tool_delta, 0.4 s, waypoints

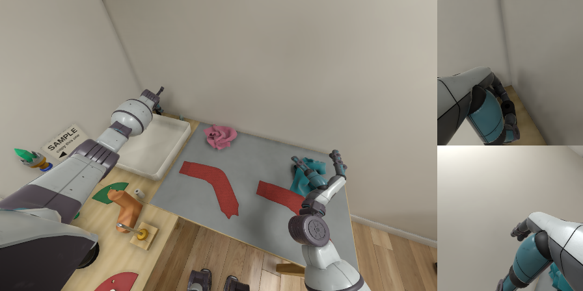R 357 468 314, -8 -2 100, 99 -11 8, 119, tips 21 -14 152, 30 130 154, 6 130 155. L -429 684 858, 17 91 36, 90 1 -44, 11, tips 25 -35 133, 26 -78 135, 8 -54 89. Base. Camera 1501, 0 78 62, 100 0 0

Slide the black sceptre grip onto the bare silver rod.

R500500500t500500500i500500500 L516511464499500503489t500492498i501509497m500500493 B500500500
